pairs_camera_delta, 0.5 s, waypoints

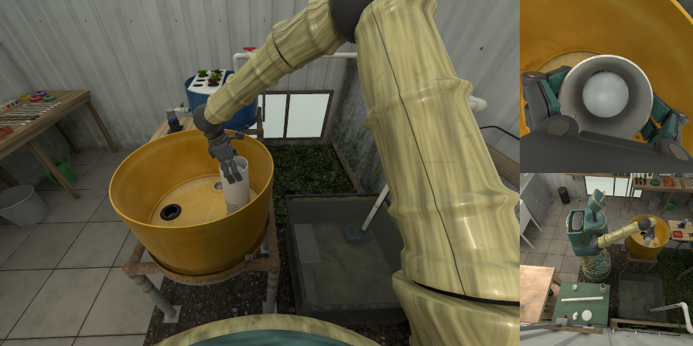R -95 -9 795, 29 69 66, 15 65 -75, 107. Base. Head -9 41. Camera 1494, 0 -75 -66

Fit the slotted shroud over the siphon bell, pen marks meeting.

position x=+0 y=+10 z=+9 grip=-8 | base forward=+0 left=+0 turn_left=+0.0 | head pan=+0.1 tilt=+0.0
